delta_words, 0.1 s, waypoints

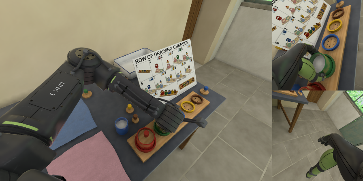R 581 384 -127, 0 100 0, 31 0 95, 96, tips 15 -12 123, 21 106 124, 4 106 125, -13 107 122, -28 104 102. L 127 505 299, 0 100 0, -17 0 -99, 64, tips 14 -8 125, 24 -87 125, 6 -87 125, -10 -42 59, -21 -41 53. Base. Head 18 45. Camera 574, 0 71 71, 100 0 0

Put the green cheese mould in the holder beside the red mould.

R right 0 tipaway 0 L right 0 tipaway 0 open 21t501512500i499490500m500491500r500500502l500500502 B500500500 E496499
